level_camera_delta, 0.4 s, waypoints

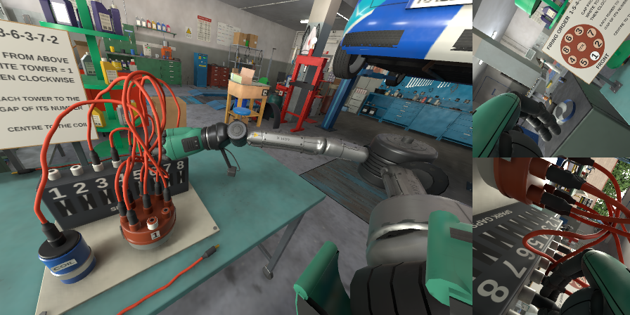R -173 243 405, -72 33 61, -63 5 -78, 9, tips 15 34 124, 23 58 125, 10 58 125, -10 43 56, -22 42 51. L -487 58 -172, -47 87 18, 43 40 -81, 24, tips 15 -27 124, 23 -66 125, 7 -67 125, -10 -41 66, -22 -39 60. Base. Head -41 22. Camera 1232, 8 52 85, 99 -15 0

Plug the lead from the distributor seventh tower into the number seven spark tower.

R499499501500500500504t500499500i500503500m501503500r500500500l501499501 L500501500500500500501t500500500i500501500m500499500r500500499l500500500 B500500500
